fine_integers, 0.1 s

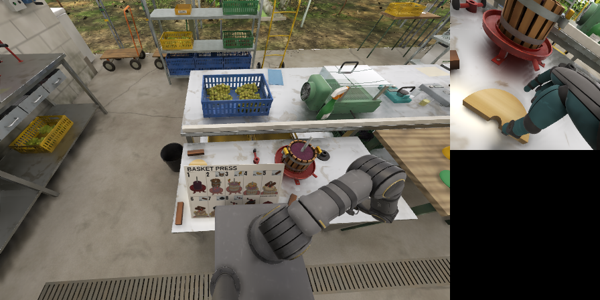R 230 -366 52, 1 28 -96, 100 -1 0, 42, tips 12 2 105, 12 77 106, 5 36 62. Base. Camera 11 154 807, 58 -2 -82, -4 -100 0
23004,-36634,5209,-20851,-20612,-2976,4189,1250,228,10454,1235,7714,10566,535,3639,6190,0,0,0

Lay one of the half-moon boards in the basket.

23055,-36668,3574,-20864,-20610,-2969,4696,1260,-136,10439,1243,8009,10552,536,3640,6202,-3,-5,0
